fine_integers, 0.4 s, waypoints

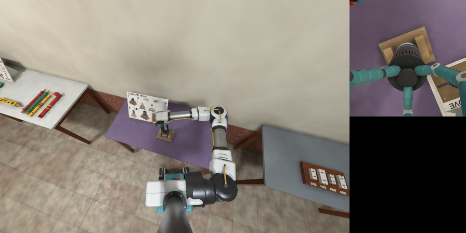R 494 75 209, 0 0 -100, 93 36 0, 25, tips 0 -20 198, 16 9 199, -17 10 199. Base. Camera 43 -6 1215, 48 -1 -88, -3 -100 0
49359,7463,20898,17819,25854,16,2535,0,-1952,19845,1561,940,19936,-1667,1010,19932,0,0,0

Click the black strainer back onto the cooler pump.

49399,7447,19618,17823,25849,24,1065,0,-151,19245,-1016,-562,18714,962,-512,18774,6,5,1
